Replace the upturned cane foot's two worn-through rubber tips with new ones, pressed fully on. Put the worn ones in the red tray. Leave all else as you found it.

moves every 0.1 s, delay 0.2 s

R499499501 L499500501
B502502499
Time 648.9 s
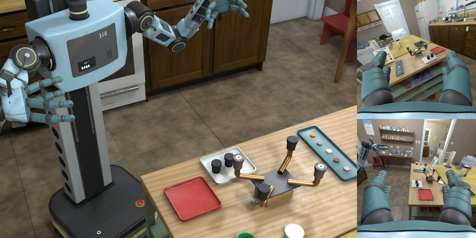C538 R425653460593507537537490408112t519434631i519566631m481566631r481434631e351704488 L536668601509508401404529493112t519566631i519434631m481434631r481566631e490726671

B508507497
R500500501 B516514493
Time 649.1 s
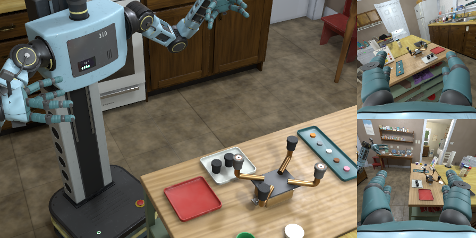C538 R425653460593507537537490408112t519434631i519566631m481566631r481434631e351704488 L536668601509508401404529493112t519566631i519434631m481434631r481566631e490726671

B524522490
B531528486
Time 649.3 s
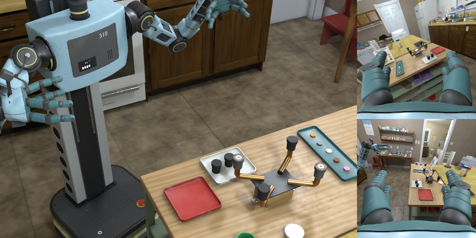C538 R425653460593507536537490407112t519434631i519566631m481566631r481434631e352704488 L537667600509508401405529494112t519566631i519434631m481434631r481566631e492726671

L504501501 B538534484
B544539481
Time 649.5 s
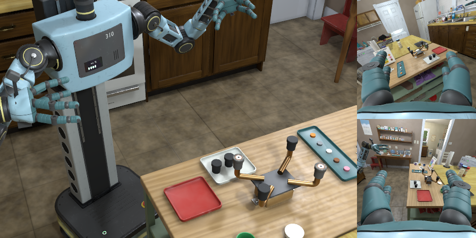C538 R430653459594507535535490407112t519434631i519566631m481566631r481434631e357704489 L544667597507508401404529495112t519566631i519434631m481434631r481566631e498726669

B549543480
B552545478
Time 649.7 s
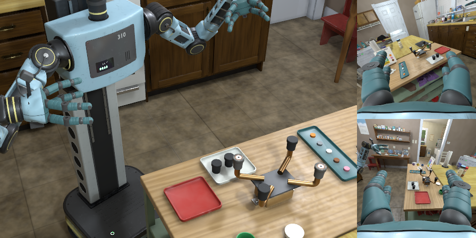C538 R438653457594507532533490406112t519434631i519566631m481566631r481434631e364704489 L555667593505508400404529498112t519566631i519434631m481434631r481566631e510726666

B554546477
B554547477
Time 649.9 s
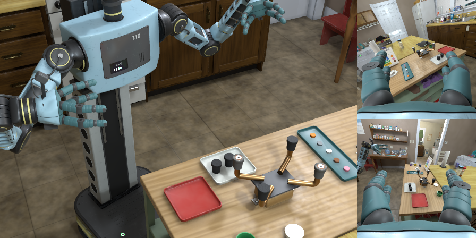C538 R447653455595507529530490405112t519434631i519566631m481566631r481434631e374704489 L569667587502508400404529500112t519566631i519434631m481434631r481566631e525726662

B553547477
B551545478
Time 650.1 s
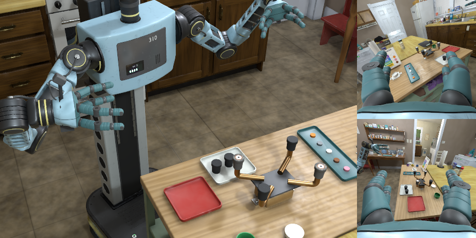C538 R457653452596507526527490404112t519434631i519566631m481566631r481434631e385704488 L583668580498508400404528504112t519566631i519434631m481434631r481566631e541726657

B547542480
B543538482
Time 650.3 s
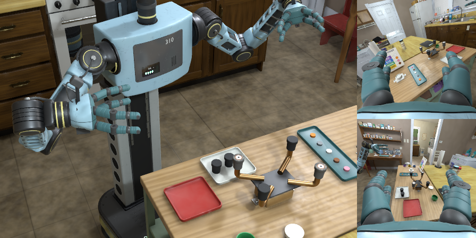C538 R467653449597507523524490403112t519434631i519566631m481566631r481434631e396704488 L597668573495508400404528507112t519566631i519434631m481434631r481566631e557726651

B537533484
B530527487
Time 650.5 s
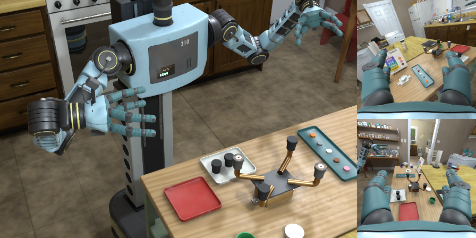C538 R476653446598507520521491403112t519434631i519566631m481566631r481434631e405704487 L609668567492508401405528510112t519566631i519434631m481434631r481566631e572726645

B522520490
B515513494
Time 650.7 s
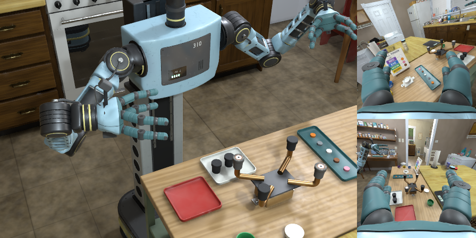C538 R482653444598507518519490402112t519434631i519566631m481566631r481434631e413704486 L618668561490508401405528512112t519566631i519434631m481434631r481566631e584726640

hold
hold
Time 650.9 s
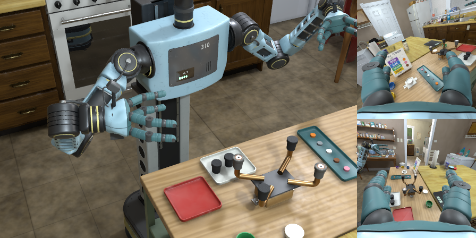C538 R486653442598507517518490402112t519434631i519566631m481566631r481434631e418704485 L623668558489508401405528513112t519566631i519434631m481434631r481566631e591726637

hold
hold
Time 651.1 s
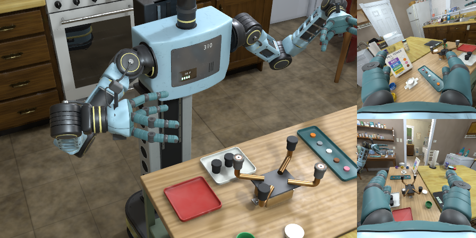C538 R487653442598507517517490402112t519434631i519566631m481566631r481434631e420704485 L624668557489508401405528513112t519566631i519434631m481434631r481566631e593726635

hold
hold
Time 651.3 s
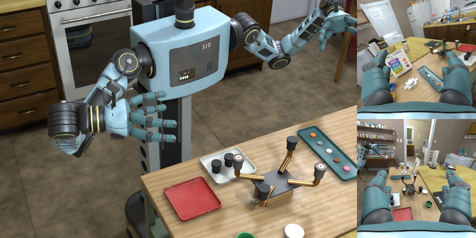C538 R485653442598507517517490402112t519434631i519566631m481566631r481434631e420704485 L623667558489508401405529513112t519566631i519434631m481434631r481566631e593726636

hold
hold
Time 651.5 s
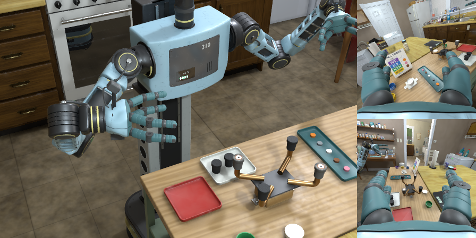C538 R486653442598507517517490402112t519434631i519566631m481566631r481434631e420704485 L623668557489508401405529513112t519566631i519434631m481434631r481566631e593726636

hold
R506503503500501502500t500511500i500490500m500490500r500510500
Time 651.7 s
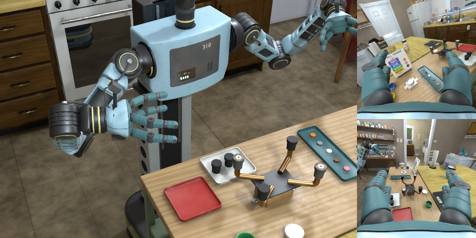C538 R486653442598507517517490402112t519434631i519566631m481566631r481434631e420704485 L623668557489508401405529513112t519566631i519434631m481434631r481566631e593726636

R515508504501503505500t500512500i500488500m500488500r500512500
R528514507502506508500t500511500i500489500m500489500r500511500
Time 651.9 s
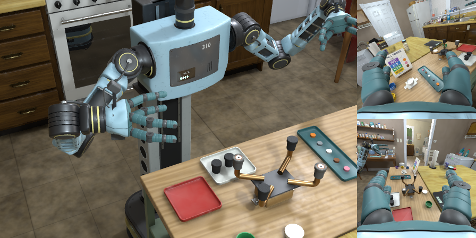C538 R486653442598507517517490402112t519434631i519566631m481566631r481434631e420704485 L623667557489508401405529513112t519566631i519434631m481434631r481566631e593726636

R538520510503508511500t500510499i500490499m500490499r500510499
R547525513504510514500t500504501i500494501m500494501r500506501
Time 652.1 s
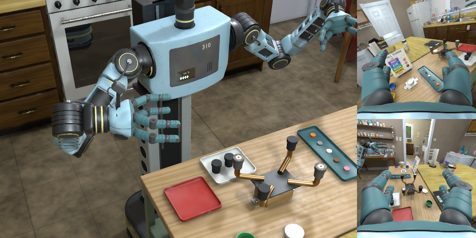C538 R488655442598510515516491402097t519444632i519557632m481557632r481443632e420704485 L623668557489508401405529513112t519566631i519434631m481434631r481566631e593726636

R553528514504512516500t500520500i500471500m500471500r500529500
R556530515505513517500t500503500i500495500m500495500r500505500
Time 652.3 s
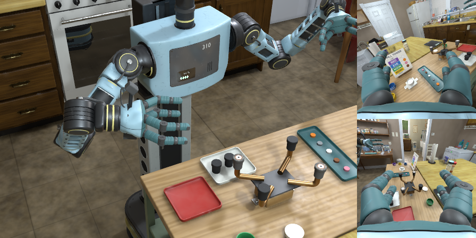C538 R495658444598516511512494401087t519449631i519552631m481552631r481448631e419705485 L623668557489508401405529513112t519566631i519434631m481434631r481566631e593726636

R558531515505513518500t500519498i500472497m500472497r500528497
R558531515505513518500t500493499i500510498m500510498r500490498
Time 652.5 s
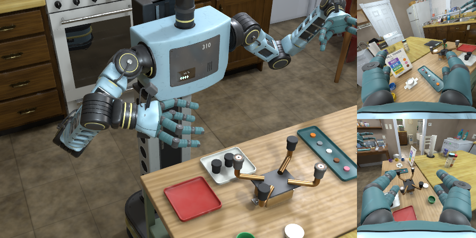C538 R504663445597525505506498400068t519457632i519541633m481541633r481459633e419705486 L623668557489508401405529513112t519566631i519434631m481434631r481566631e593726636

R558531515504513518500i500510499m500510499r500490499
R558531514504513518500
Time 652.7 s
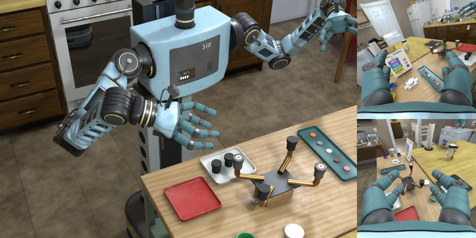C538 R513668447594534499499501400055t519463631i519534632m481534632r481466632e419703485 L623668557489508401405529513112t519566631i519434631m481434631r481566631e593726636

R558531515504513518500
R559530515504513518500
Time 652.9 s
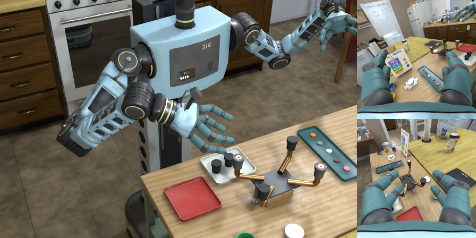C538 R522674449590544494492503400071t519455631i519542631m481542631r481458631e423701482 L623668557489508401405529513112t519566631i519434631m481434631r481566631e593726636

R559530515504513517500
R559530515504513517500
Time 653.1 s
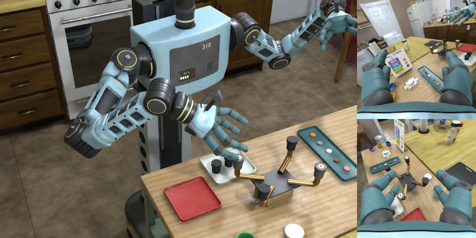C538 R532679451584553489485505401077t519453631i519547631m481547631r481453631e429700479 L623668557489508401405529513112t519566631i519434631m481434631r481566631e593726636

R559531515505513518500
R559530515505513518500
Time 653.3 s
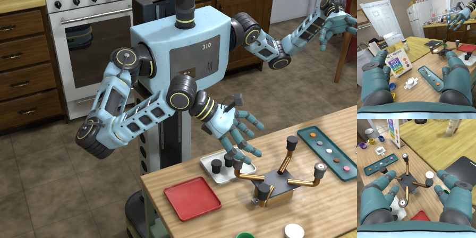C538 R541684453578561485477505403078t519453631i519547631m481547631r481453631e437698476 L623668557489508401405529513112t519566631i519434631m481434631r481566631e593726636

R559530514504513518500e572485503
R554527513504513518500e570484509
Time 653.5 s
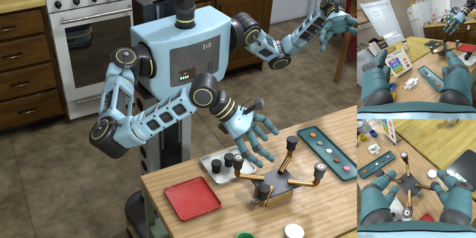C538 R548688455573566483472506404078t519453631i519547631m481547631r481453631e447696475 L623668557489508401405529513112t519566631i519434631m481434631r481566631e593726636

R550524513503512517500e568482514
R549521513503511515500e564480519
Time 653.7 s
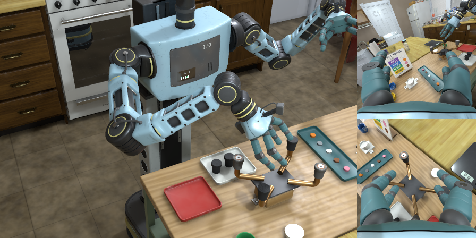C538 R560695457562576480463505407078t519453631i519547631m481547631r481453631e458694474 L624668557489508401405528513112t519566631i519434631m481434631r481566631e593726636

R548518512503510513500e563478524
R542514511502508510500e555480525
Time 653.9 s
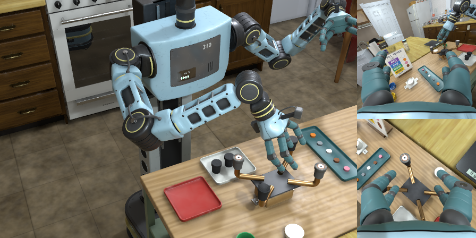C538 R568699459553582478457504410078t519453631i519547631m481547631r481453631e469691476 L624668558489508401405528513112t519566631i519434631m481434631r481566631e593726636

R532509508501506508500e545484524
R519505506500504505500e529489517
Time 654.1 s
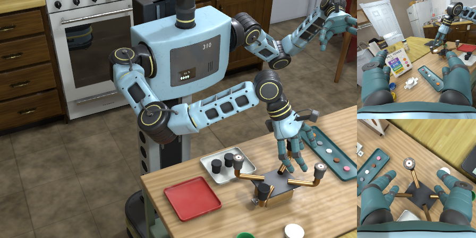C538 R576702460545586477452502412078t519453631i519547631m481547631r481453631e479688479 L624668558489508401405528513112t519566631i519434631m481434631r481566631e593726636

hold
hold
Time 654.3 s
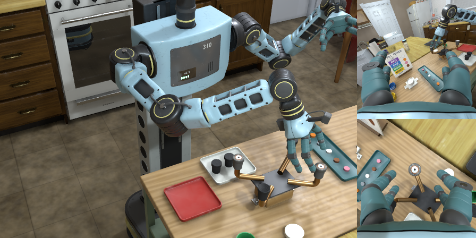C538 R581703462541588476449500414078t519453631i519547631m481547631r481453631e487685483 L624668558489508401405528513112t519566631i519434631m481434631r481566631e593726636

hold
hold
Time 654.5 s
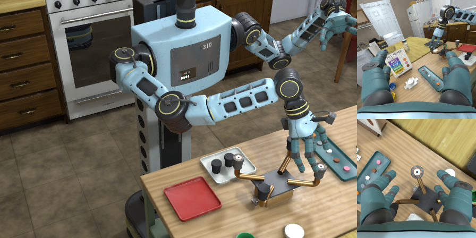C538 R583704462539589476448499415078t519453631i519547631m481547631r481453631e490683485 L624668558489508401405528513112t519566631i519434631m481434631r481566631e593726636

hold
hold
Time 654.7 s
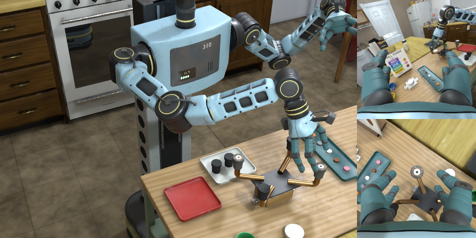C538 R583704462539589475448499415078t519453631i519547631m481547631r481453631e490683485 L623668558489508401405529513112t519566631i519434631m481434631r481566631e593726636

hold
hold
R497498501
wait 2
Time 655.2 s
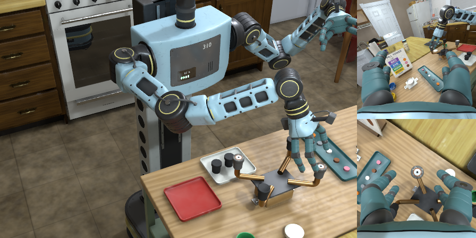C538 R583704462539589475448499415078t519453631i519547631m481547631r481453631e490683485 L624668558489508401405528513112t519566631i519434631m481434631r481566631e593726636

hold
hold
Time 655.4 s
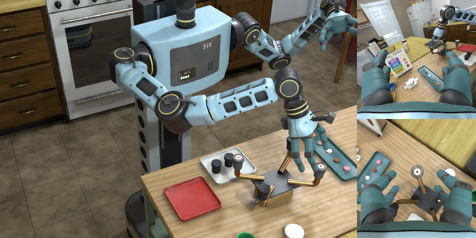C538 R582704462539589475448499415078t519453631i519547631m481547631r481453631e490683485 L624668558489508401405529513112t519566631i519434631m481434631r481566631e593726636

Le502503494
Le505507484
Le507511473
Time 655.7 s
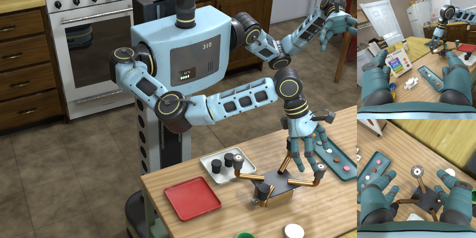C538 R582703462539589475448499415078t519453631i519547631m481547631r481453631e490683485 L624668558489508401405529513112t519566631i519434631m481434631r481566631e593726636

Le508513466
R499502500t500510500i500491500m500491500r500509500 L497500499501500500500t500490500i500510500m500510500r500490500e507511467
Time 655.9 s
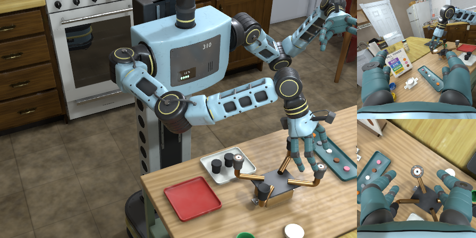C538 R582703462539589475448499415078t519453631i519547631m481547631r481453631e490683485 L623668558489508401405529513112t519566631i519434631m481434631r481566631e593727634

R500510499t500512500i500488500m500488500r500512500 L492503496502500500500t500488500i500512500m500512500r500488500
R500516498t500512500i500488500m500488500r500512500 L487507493505500500500t500489500i500512500m500512500r500488500
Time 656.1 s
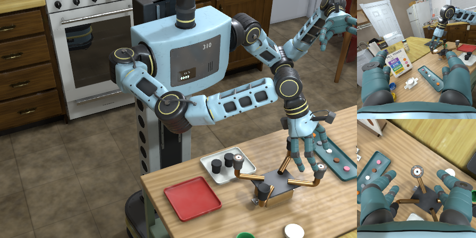C538 R582704462539589475448499415078t519453631i519547631m481547631r481453631e490683485 L624668558489507401405529513112t519566631i519434631m481434631r481566631e594729629

R500519498t500512500i500488500m500488500r500512500 L481511489507500500500t500489500i500511500m500511500r500489500
R500517499t500512500i500488500m500488500r500512500 L477514486509500499500t500497501i500504501m500504501r500496501
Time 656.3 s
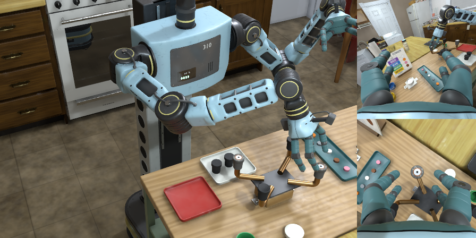C538 R583705462539589475448499415062t519462631i519540631m481540631r481460631e490684485 L623668557489509401405528513098t519556631i519443631m481443631r481557631e595731624

R499513500t500512500i500488500m500488500r500512500 L474516482511500499500t500483500i500526500m500526500r500474500
R499509500t500512500i500488500m500488500r500512500 L475517479512501499500t500498500i500502500m500502500r500498500
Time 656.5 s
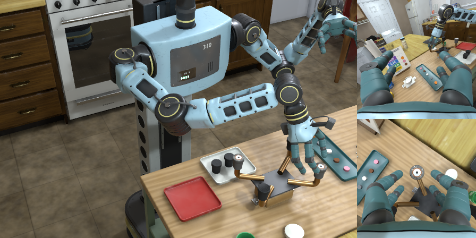C538 R583708462539589475448499415050t519468631i519534631m481534631r481466631e490685485 L620670555489513401405528514087t519551631i519448631m481448631r481552631e595731624

R498505500t500512500i500487500m500487500r500513500 L481517476513501500500t500482499i500527498m500527498r500473498
Rt500505500i500489500m500489500r500511500 L486516473514501500500t500504499i500493498m500493498r500507498
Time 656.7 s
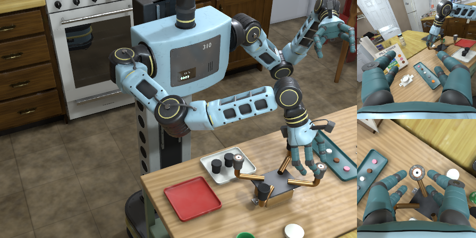C538 R583711462539589475448499415036t519475631i519527631m481527631r481473631e490687485 L616673552489519402405527516072t519545632i519457633m481457633r481543633e594731625

Rt500499500i500500499m500494500r500506500 L489515470515500500500t500505499i500493499m500493499r500507499
R499501500501500500500t500507498i500491497m500494498r500506498 L488514466515500499500
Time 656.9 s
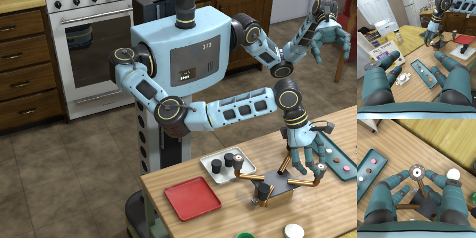C538 R583711462539589475448499415027t519480632i519523632m481520631r481480631e490687485 L613676548489526404405526518060t519540632i519464632m481464632r481536632e594730626

R499501500t500523490i500468485m500474486r500526486 L485514463515500499500
Rt500535481i500453469m500459470r500541470 L481514461514501499500t500501500
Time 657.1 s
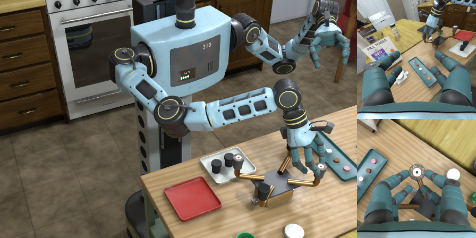C538 R583711461539589475448499415029t519479632i519523632m481516631r481484631e489687485 L611679543488534407405525521072t519545631i519457632m481457632r481543632e597727628

Rt500537476i500448460m500459464r500541464 L476514458514501500500
R498498500t500536478i500449462m500467472r500533472 L473515457514500500500
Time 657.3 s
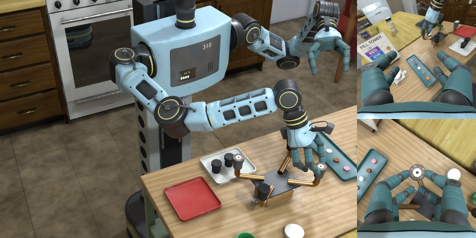C538 R583711462539589476448500415025t519481631i519522631m481506627r481494627e490687485 L609681537488542410406524523078t519548631i519454631m481454631r481546631e601722629

R498495500t500535479m500468473r500532473 L469516460513500500500
R498492500m500467472r500533472 L467516464511500499500e523428502
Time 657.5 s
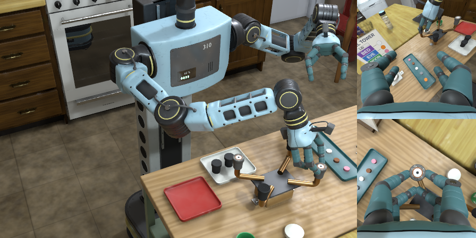C538 R583712462539589476448500415024t519482630i519522631m481505626r481495626e490687485 L605684530488549413406522525078t519547631i519453631m481453631r481547631e605716629

R498489500 L468516470509500499500e518435497
R498487500 L472514477508500500500
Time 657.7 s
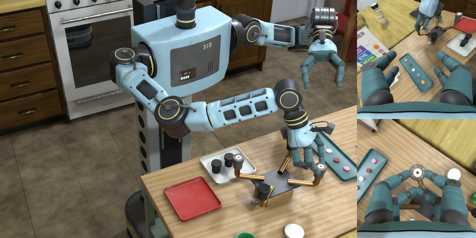C538 R583711462539589476448500415024t519482630i519522631m481505626r481495626e490687485 L601687524488555418406520527078t519547631i519453631m481453631r481547631e611706630

R497485501 L475513482507499500500
R497483501 L475511484506500500500
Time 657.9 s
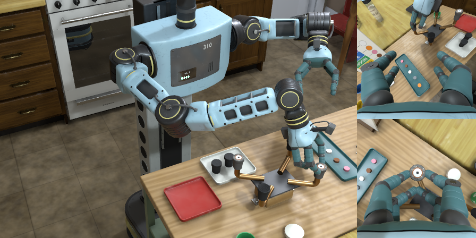C538 R583711461538589477448500415024t518482630i519522631m481505626r481495626e490687485 L595690519488560421406519528078t519547631i519453631m481453631r481547631e614694630

R497481501 L471512482507500500500
R494474501 L461517478509501500500
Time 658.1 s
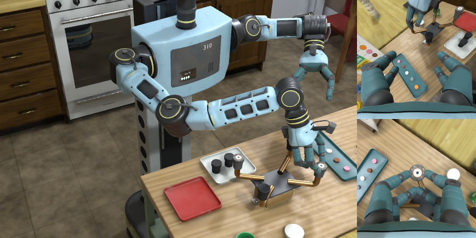C538 R583710461538589477448500415024t518482630i519522631m481505626r481495626e490686485 L592692516489563423406517528078t519547631i519453631m481453631r481547631e616691626

R489473500 L450524475512500499500
R477478499500502500500 L443530477513501499500
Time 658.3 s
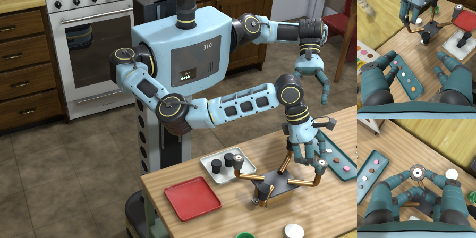C538 R583707461539589476448500415024t519482630i519522631m481505626r481495626e490685485 L588694513488566426406516529078t519547631i519453631m481453631r481547631e617695618

R463484498500505500500 L440533483514500499500
R447489499500507500500 L440534492514500499500
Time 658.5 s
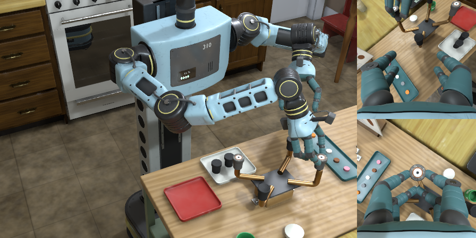C538 R582702462539589476448500415024t519482630i519522631m481505626r481495626e490683485 L580699509488571430406514530078t519547631i519453631m481453631r481547631e618699607

R435492499500508500500 L442534499515500499500
R428493499500509500500e446517479 L446533503515501499500
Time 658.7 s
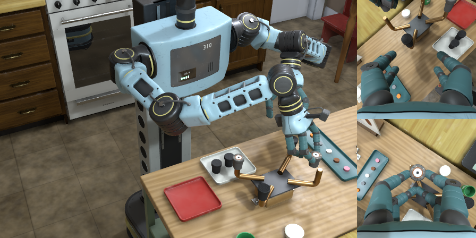C538 R576700461539589475445500416024t519482630i519522631m481505626r481495626e487683483 L571704506489576436406513532078t519547631i519453631m481453631r481547631e617702596

R425494498500509501500e443513482 L450532504515501500500
R425496498500510501500e439505485 L456529502515501500500
